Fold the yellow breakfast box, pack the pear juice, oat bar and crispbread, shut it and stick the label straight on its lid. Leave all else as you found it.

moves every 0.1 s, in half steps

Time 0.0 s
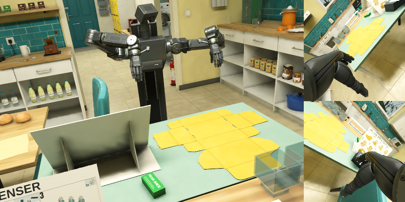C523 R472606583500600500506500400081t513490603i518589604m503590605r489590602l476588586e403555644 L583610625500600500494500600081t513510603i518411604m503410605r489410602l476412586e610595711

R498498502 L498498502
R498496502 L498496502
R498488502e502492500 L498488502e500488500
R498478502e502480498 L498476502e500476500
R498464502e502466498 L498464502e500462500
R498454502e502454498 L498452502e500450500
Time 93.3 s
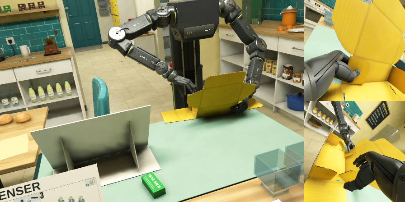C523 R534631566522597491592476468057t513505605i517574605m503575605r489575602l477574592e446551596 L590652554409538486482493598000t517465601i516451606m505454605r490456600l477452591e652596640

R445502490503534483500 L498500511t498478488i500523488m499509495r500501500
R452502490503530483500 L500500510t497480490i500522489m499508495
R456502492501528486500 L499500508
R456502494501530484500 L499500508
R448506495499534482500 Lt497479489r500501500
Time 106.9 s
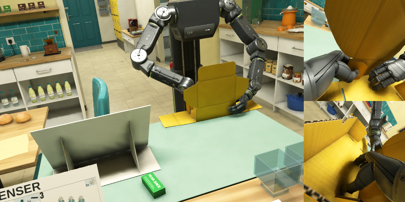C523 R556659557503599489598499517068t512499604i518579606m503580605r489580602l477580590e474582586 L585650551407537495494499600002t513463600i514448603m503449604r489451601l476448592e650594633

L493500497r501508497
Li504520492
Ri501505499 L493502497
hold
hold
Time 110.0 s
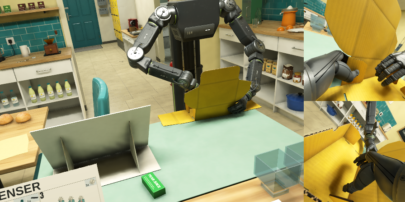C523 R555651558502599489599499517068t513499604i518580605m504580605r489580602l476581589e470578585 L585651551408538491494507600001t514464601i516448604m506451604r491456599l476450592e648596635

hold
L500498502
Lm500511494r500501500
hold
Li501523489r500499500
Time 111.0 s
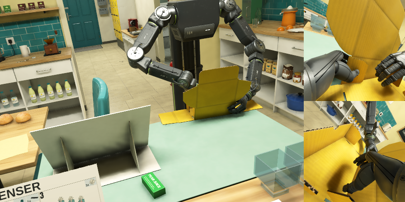C523 R555651558503599489599499517068t513499604i518579605m504580605r489580602l476581589e470578585 L585651551408539491494507600000t514463601i517447605m501453603r490456600l476450592e648596635

hold
Li501524488r500498501
Lt496477486i502525487r500496501
R500490502 Lm503509495r500495502
R502462502 Li500523488r500498501
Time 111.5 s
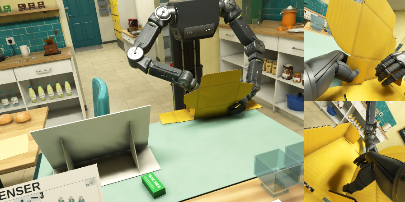C523 R555650558503599490599499517068t513499604i518579605m504580605r489580602l476581589e470578585 L585651551408539491494507600000t515463601i518447605m503453603r490453602l476450592e648596635

R506430501 Lt495476485i499523489r500501499
R509408503
R502408502t500506500i500497500m500496500r500496500l500498501 L502498502
R489432498502504500500t500511500i500491500m500490500r500491500l501493502 L506498501500494500500m500510494r500502499
R476462492502506500500t500512500i500489500m500488500r500488500l501490502 L512498500500490500500
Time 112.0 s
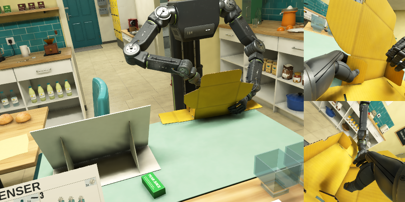C523 R555635558502599490599499516055t513506604i518574606m504574605r489574602l477576591e466573584 L586651551408539490492507599000t515463601i517447605m504453603r490455600l476450592e648596635

R465484488502508502500t500506500i500491500m500495500r500495500l500492501 L516498499500486500500
R461494487502508502500t500504500m500495500r500495500l500495500 L518500499500486500500
R459496485502510502500t500506500m500499500 L516500499498484500500
R459498485502510500500t500499500r500499500 L514500499498486500500
R459498485502510500500t500504500i500497500m500499500r500499500
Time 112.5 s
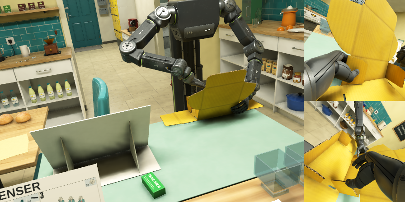C523 R547634555502600491599499510043t513513604i518567606m504568605r489568602l477569591e461569586 L589651550410539481483507598000t515463601i517447605m503453603r490456600l476450592e648598640

R461498489502508502500t500499500i500499500m500498500
R474498492
Rt500498500i500501500
R496500499
hold
hold
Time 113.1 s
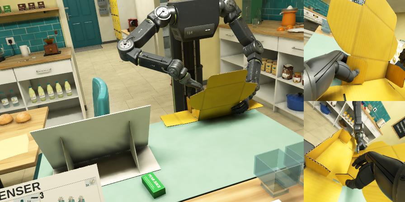C523 R543634553501600492600500507042t513512604i518566606m504566605r489567602l477569591e459567587 L589651550410539480482507598000t515463601i517447605m503453603r490456600l476450592e648598640

Li499524487r500500501
R499506504498502500500
R497530515498508500500
R496558521498512500500 Li499524488r500496501
R495578519
R498588513
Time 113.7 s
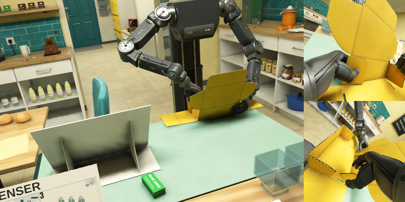C523 R542641555500600491600500503042t513512604i518566606m504566605r489567602l477569591e459570589 L589651550410539480482507598000t515463601i517447605m503453603r490453601l476450592e648598640

R499592506 Lr500503499
R501588504
R498570502
R499550504 Lr500499500
R500536502
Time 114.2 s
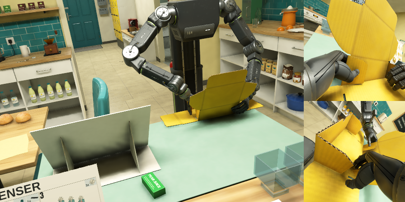C523 R542656556500600491600500502042t513512604i518566606m504566605r489567602l477569591e463577590 L589651550410539480482507598000t515463601i517447605m503453603r490456600l476450592e648598640

R500528502
L499498508m501511494r500501500
R498514502 L498498513
L499498514
Ri500502500 L497498515r500499500
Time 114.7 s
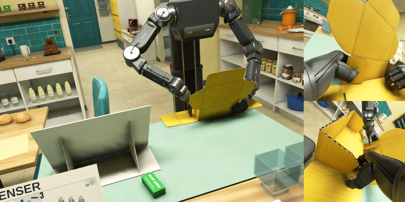C523 R543658556501599490600499502041t513512604i518565605m504566605r489567602l477569591e464578591 L589651552410539480481507598000t515463601i517447605m505452604r490455601l476450592e648599641

hold
Ri500503500
Ri500504501 Lr500501500
Ri500505501
hold
Ri499506501 Lr500499500
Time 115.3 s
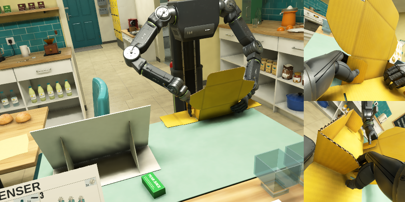C523 R543658556501599489600499502041t512512604i518564605m504566605r489567602l477569591e464578591 L589651553410539480481507598001t515463601i517447605m505452604r490455601l476450592e648599643

R498504500
R498476500504498501500i499507501
R498446500e482470489 Lr500501500
R498418502502496502500i500502500
R497402505500496502500i501497500
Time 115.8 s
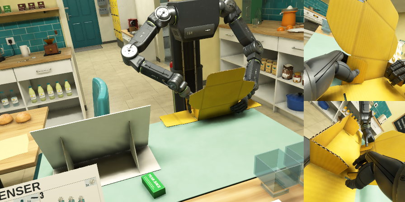C523 R542651556500600491600500503044t513512604i517570606m504566605r489567602l477569591e462575590 L588651553410539480481507598000t515463601i518447605m505452603r490455601l476450592e648599643

R499398506500494500500 L504498501498498500500r500499500
R505406507500494500500t500495500i500502500m500505500r500505500l500505500 L506500499500496500500
R523432514500492498500t500489500i500509499m500511500r500511500l500507500 L507500495
R538460521498490498500t500488500i500511499m500513500r500512500l500508499 L507500495500496500500r500501500
R549484524i500508500
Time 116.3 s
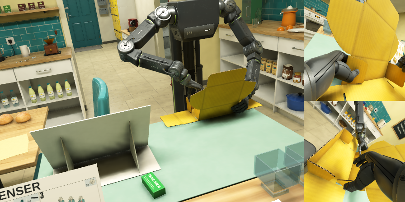C523 R545636558501599490600500508064t512501604i518577605m504578605r489578602l477577591e458568588 L589651552410539478479507598000t515463601i518447605m505452603r490455601l476450592e648599643

R553500523500494498500l500504498
R553518521 Lr500499500
R550532519
R539546515
R526552510 Lr500501500
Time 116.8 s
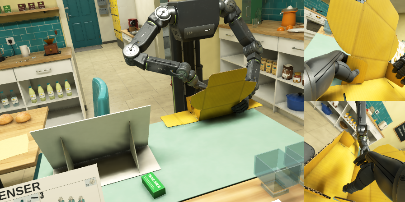C523 R555641561502599490599499510068t512499604i518580606m504580605r489580602l477578591e465574586 L590651552411539478479507598000t515463601i518447605m505452603r490454601l476450592e648599643

R513556506498500500500
R507558505
R503562504 Lr500499500
R500564502
R498570502
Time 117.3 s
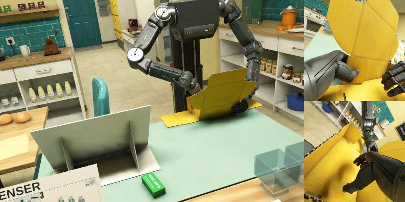C523 R556653561502599490599499510068t512499604i518580606m504580605r489580602l477578591e469580587 L590651552411539478479507598000t515463601i518447605m505452603r490454601l476450592e648599643

R498568502 Lr500501500
R500548502
R500526502 L498498502496500501500
L498496502489500498500i499523488r500499500
L497496505483500497500
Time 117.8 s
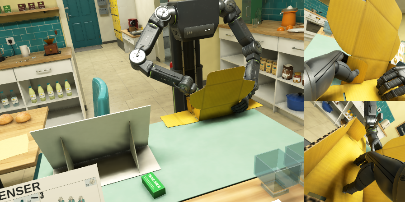C523 R556659562503599489599498510069t512498604i517579605m504580605r489580602l477578591e472583588 L590651552411539477479510597001t515463601i518448604m505452604r490455601l476450592e647600643

Ri501501500 L497496507479500494500
Rt501502501i501502500 L497496509475500494500r500501500
L496496511474500492500
L496496511474500492500
Rt501503500 L496496511474500492500r500499500
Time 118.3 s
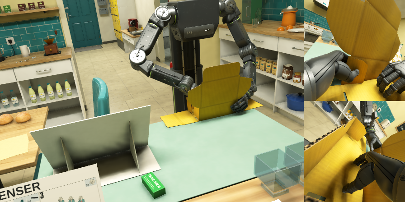C523 R556659561503599489599498510069t512498604i517579606m504580605r489580602l477578591e472583588 L589651554413539471480526594001t515463601i517448604m505452604r490455601l476450592e643603648

L497498509477500494500
Ri501503499
Rt501503501 L499498504r500501500
hold
Rt501503501
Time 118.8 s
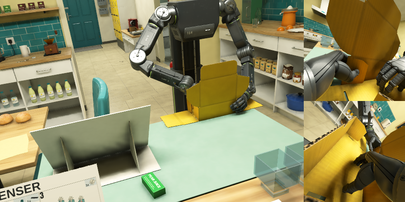C523 R556659561502599489599499510069t513498604i518579605m504580605r489580602l477578591e472583588 L589651555414538467480534592001t515463601i517448604m505452604r490455601l476450592e640605650

Rt501504501 Lr500499500
hold
Ri500503501
Lm499512493r500501500
L500496498
hold
Ri501505499 L498494498r500499500
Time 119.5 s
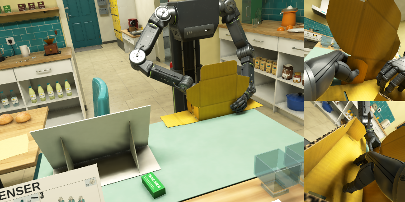C523 R556659561503599489599499510069t513499605i517579606m504580605r489580602l477578590e472583588 L589651555414538467480534592001t515463601i517448604m506452603r490455601l476450592e640605650

Rt500506501i500501500m500498500
Rt500512501i500497500m500496500
Rt501517500i500494500m500495500
Rt501516500m500497500 Lr500502499
Rt501513500i500495500m499500500
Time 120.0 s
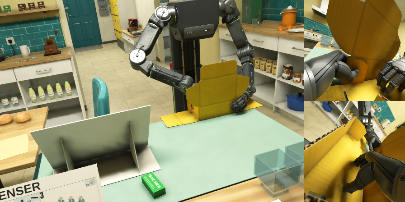C523 R556659561502599489599499510066t512499604i517580605m504576605r489580602l477578590e472583588 L589651555414538467480534592001t515463601i517448604m506452603r490455600l476450592e640605650

Rt500509501i500496501m500502500 L498498502496500499500
Rt500506501i500497501 L498498502492500499500
Rt500505501m500502500 L499502504489500498500
Rt500504501i501499500 L498506502
Rm500501500 L498506502
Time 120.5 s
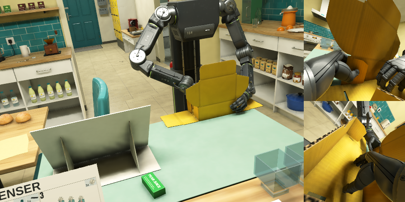C523 R556659561503599489599499510068t512498604i517579605m503578605r489580602l477579590e472583588 L589651555414538466480538590001t515463601i517448604m506452603r490456600l476450592e638606650

Rt500504500m500501500
Rt501503500
Ri501500500
Rm500501500
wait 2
R496504503
R496484503
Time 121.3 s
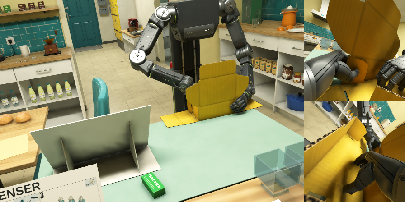C523 R556659561502599489599499510069t512498604i517579605m503579605r489580602l477579590e472583588 L589651555414538465481538590001t515463601i518448604m506452603r490456600l476450592e638606650

R498462502
R498442502t500504500m500497500r500495500l500497501
R489412516499506496500t500517500i500492501m500493500
R476386537501516492500t500501500i500498500m500499500r501500500l500499501
R461382552503534485500t500503500i500498500m500499500r500498500l499501500
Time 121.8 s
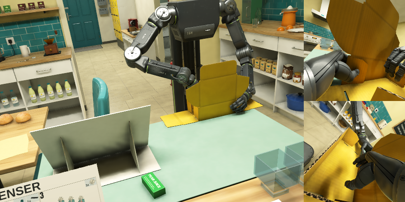C523 R554644564504599489600497506055t513508605i518575606m503576605r490577602l477576591e466578589 L589651555414538466481538590000t516463601i518448604m506452603r490456600l476450592e638606650

R451394556506548479500t500495500i500500499m500499500
R450420552507558472500i500499500m500498500
R456444549506564466500
R465462545503566463500
R474472545501566459500
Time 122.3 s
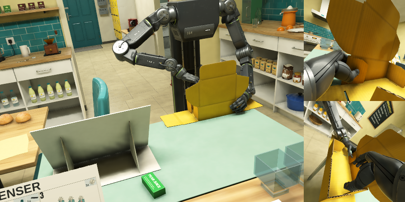C523 R546631573519597488592478466057t513505605i518575605m503574605r489574602l476576591e449571604 L589651555414538466481538590000t516463601i518448604m506452603r490456600l476450592e638606650

R482478544496564458500
R483482542492562457500
R482488538488564457500
R482494536484564458500
R481500528484552468500
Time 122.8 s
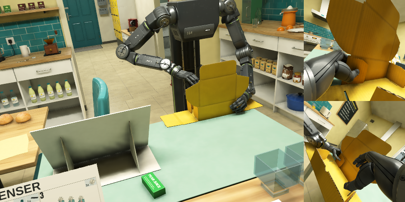C523 R545627580539587471560452436057t513505605i518574605m503574605r489574602l476576591e450581640 L589651555414538466481538590000t516463601i518448604m506452603r490456600l476450592e638606650

R483504519489534484500
R490504510
hold
hold
hold
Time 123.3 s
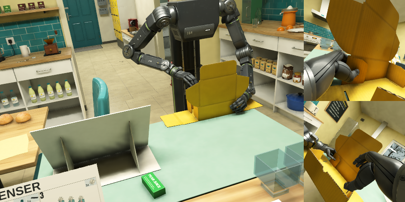C523 R543627581539584464551447432057t513505605i518574605m503574605r489574602l476576591e458584658 L589651555414538466481538590000t516463601i518448604m506452603r490456600l476450592e638606650

R510516510496508491500
R520532519491516483500
R531546525486522480500
R540554521482522481500
R552558509478522482500 Lt495476485i499522489r500499501
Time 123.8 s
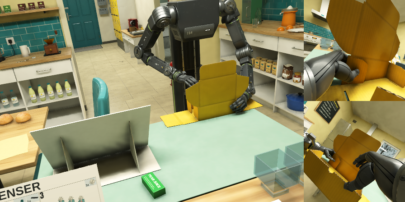C523 R548634584543577453537437432057t513505605i518574605m503574605r489574602l476576591e474589674 L589651555414538466481538590000t516463601i518448604m506452603r490456600l476450592e638606650

R558560498477520484500
R551544489
R534524484491508496500
R519508482 Lr500498500
R509502482
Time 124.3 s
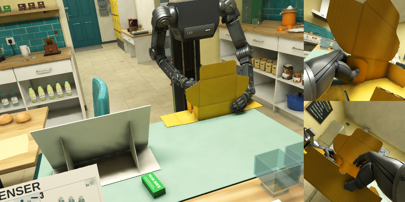C523 R555641581544570443528429435058t513504605i518574605m503574605r489574602l476576591e498595680 L589651555414538466481538590000t516463601i518448604m506452603r490454601l476450592e638606650

R506500487
R495500493 Lr500503499
R449498509
R396498519
R352500513502502502500 Lr500500501
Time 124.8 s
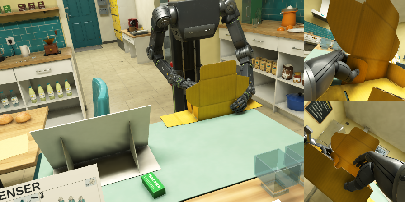C523 R547641582543570443528430435058t513504605i518574605m503574605r489574602l476576591e494594680 L589651555414538466481538590000t516463601i518448604m506452603r490456600l476450592e638606650

R333504496507504503500 Lr500498501
R327510478507506505500
R327518466507506505500e416474475 Lr500496501
R332532459503506504500e434490463 Lr500499500
R341552454500508502500
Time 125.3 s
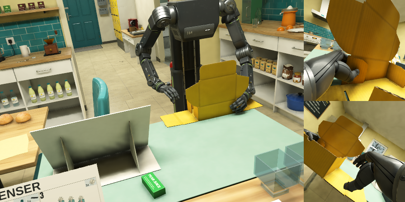C523 R517643578541573445528433432058t513504605i518574605m503574605r489574602l476576591e476588677 L589651555414538466481538590000t516463601i518448604m506452603r490453601l476450592e638606650

R376588453492512499500 Lr500504499
R417616458486514499500
R458600471487512498500 Lr500501500
R483562485492508499500 Lr500496501
hold
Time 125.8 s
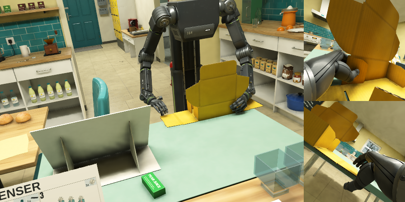C523 R500661571538568437523428435058t513504605i518574605m503574605r489574602l476576591e480597665 L589652555414538466481538590000t516463601i518448604m506452603r490454601l476450592e638606650

hold
Lr500503499
hold
R501500496
R507504470 Lr500499500
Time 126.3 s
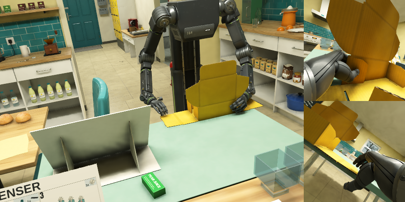C523 R500661570537569437523428435058t513504605i518574605m503574605r489574602l476576591e481598665 L589651555414538466481538590000t516463601i518448604m506452603r490456601l476450592e638606650

R510506445500498500500
R511504439
R509492450 Lr500501500
R504452469502500500500 Lr500503499
R503412485501502496500
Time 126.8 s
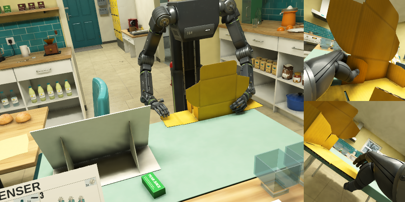C523 R502659561538569438523428434058t513504605i518574605m503574605r489574602l476576591e479600658 L589652555414538466481538590000t516463601i518448604m506452603r490456600l476450592e638606650

R508384497503502493500 Lr500499500
R515376503502500489500
R532378508504498487500
R549384513503498483500 Lr500501500
R564396517502498479500
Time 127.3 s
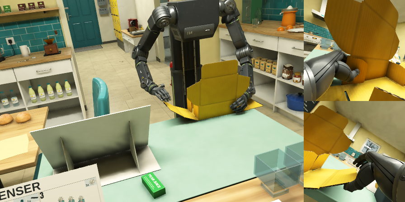C523 R507636562542568440518429432058t512503604i518574605m503574605r489574602l476576591e470591667 L589651555414538465480538590000t516463601i518447604m506452603r490455601l476450592e638606650

R577410519502500477500
R593428520502506477500t500502500 Li499522489r500499501
R605448520502512477500
R601488516502510479500t501502500 Lm498513492r500497501
R587528511501502484500
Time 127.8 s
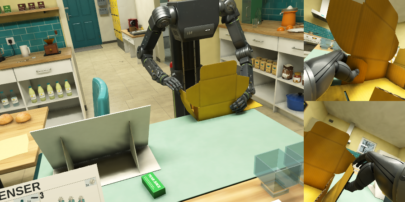C523 R525625565549562439504428431057t511505604i518574605m503574605r489574602l476576591e478592673 L588651555414538465481538590000t515462600i516447604m504452603r490454602l476450592e638606650

R567568500502484487500t502501500
R548588493505466495500e474530425 L500504502t496477486i500523488m501510495r500501499
R534572488509448503500e413508390
R524544487512436512500t502499500 Lr500503499
R520518488511432518500t502498500 Li499522489r501503499
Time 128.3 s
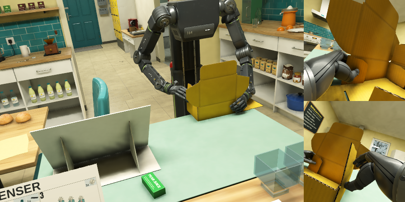C523 R535637564564564457522431431056t512506604i518575605m503574605r489574602l476576591e473596660 L589652555414538465481538590000t516462600i518447605m504452603r490455601l476450592e638606650

R519508491513432524500t501498500
R521506492510434531500i500499500 Lm500511494r500499501
R523504494509436537500 Li501524488
R524506496506440542500i501499500
R522506498504442546500 Lt496477486m502510495r500498501
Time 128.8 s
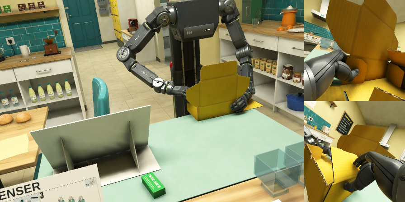C523 R540639564560579489563444447059t513503604i517575605m503574605r489574602l476576591e452584626 L588651555414538466481539590000t515462600i516447604m502452603r490455601l476450592e638605650

R520510498503444548500
R516512501501444551500
R513514502497444551500t501503501 Li500523488m500511493r500499500
R508516501495448550500e535420368
R504512499495462538500t501504501m500499501
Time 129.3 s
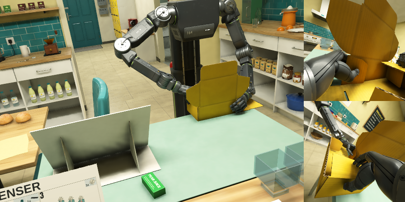C523 R542642564533594505592469476058t513504605i518574605m503575605r489574602l476576591e452566595 L589652555414538466481538590000t516462600i518447604m503452603r490453602l476450592e638605650

Rt500502500 Li499523489m501510495r500501499
hold
Rt499499500 Lr500502499
Rt499499500m501497501 Lr500503499
hold
R505504505500496502500t500501499i500497500m501496500r500498500l501497500 Lr500501500
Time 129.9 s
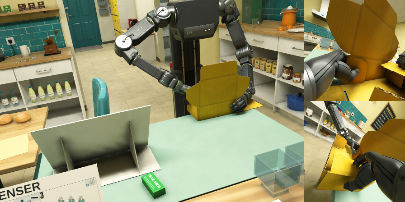C523 R542642564526596505595476482058t513505605i518574605m503576606r489575602l476576591e454562589 L589652555414538466481538590000t516462600i518447605m503452603r490456600l476450592e638606650

R510512508497482515500t500503500i500495500m500495500r500495500l501495500 L500502502498500500500r500498501
R512522510493466528500t500504500i500494500l500495500 L499502504496500499500
R512536510487452539500t500505500i500495500m500495500l500495500
R506552509483446542500i500495500m500495500r500495500l500494500 L500504502496500499500
R499566504486458533500t500504500i500500501m501500500r501500500l500494500
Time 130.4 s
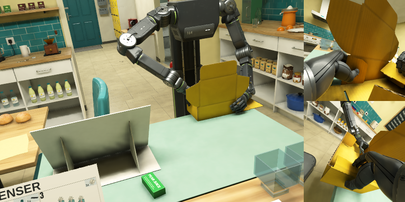C523 R542647565509600503600491503047t513509605i518567605m503572605r489570602l477568592e461559580 L589652555414537465481540590000t516462600i518447605m503452603r490454601l476450592e637606650

R494566501491474520500t500507500i500496500m500499500r500499500l500498500 L500502502
R492552499m500499500r500499500
R494530499499494504500t500506499i500494499m500497500r500499500l500499500
R496512499t500505499i500494499m500496499r500499500l500497500
R496504499t500505499m500496499r500499500
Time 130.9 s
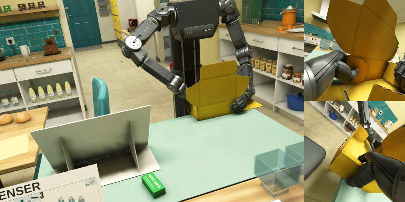C523 R541656564500600500599500515038t513517604i518564605m503570605r489569602l477565592e467562577 L589652555414537465481540589000t516462600i518447605m503452603r490454601l476450592e637606650

R496502499t500504500i500494500m500496500l500497500
R494500499t500505499m500497500r500499500
R494498501t500506499i500494499m500497500r500499500l500498500
R494496501t500508499i500493499m500496500r500498500l500497500
R494494501t500508499i500492499m500496500 Lt495477486i499524488m501511494
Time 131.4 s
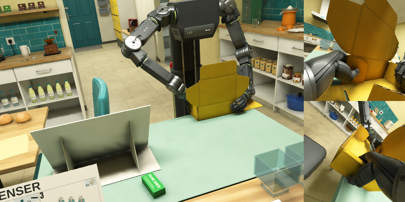C523 R540656564500600500599500516027t513522603i518559605m503564605r489568602l477561592e466562578 L589652555414537465481540589000t516462600i518447605m503452603r490454601l476450592e637606650

R494492501t500508499i500492499m500496500r500498500l500497500
R492492501t501510497i499491498m500496499r500498500l500497500
Rt501511497i499491498m500496499r500498500l500496500
R494496501t501511496i499489497m500496499r500498500l500498500
Rt501511497i500488497r500497500
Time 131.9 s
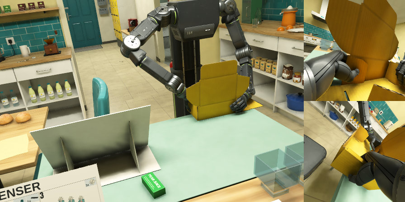C523 R538655564500600500599500516017t513527603i517556605m503558604r489565602l477557592e465562578 L589651555414537465481540589000t516462600i517447605m504452603r490454601l476450592e637606650

R498500502t501512496i500488497m500497500
R498502502t502513496i500487497m500497500r500497499l501498500
Rt502514495i499487496m500496499r500497499
R500502502t502516494i499486495m500496499l500498500
Rt501517494i499486495m500496499r500498500l500498500
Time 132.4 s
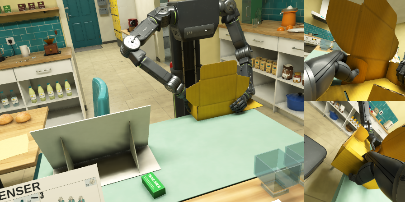C523 R538656564500600500599500516011t513530603i517552605m503555604r489561601l477556592e465562578 L588651555414537465481540589000t516462600i517447605m504452603r490454601l476450592e637606650

Rt502517493m500496499r500498500
Rt502518493i500488496m500497500
Rt502519492i500488496m500497500r500498500l500499500
R502500502t502520491i500487495m500497499r500498500
R502508502508500501500t502522489i499485494m500495498r500498500l500499500
R502516502514500501500t501517493i499488496m500496499
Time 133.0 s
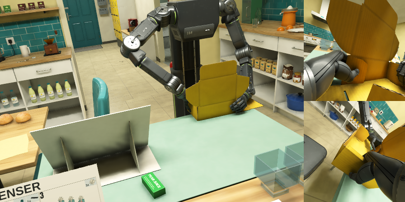C523 R538656564500600501599500516005t513532603i517548604m503551603r490557601l477554592e465562578 L588652555414537465481540589000t516462600i517447605m504452603r490454601l476450592e637606650

R503516504517500503500t500506498i500496499m500499500r500501500
R501518504515500503500t500499500i501501500m500501500r500502500l500501500
R501518504513500502500i501502500m500502500l500502500
R499518504513500502500r500499500 Li499524487m501512493
R499522504513500502500m500500501r500498500
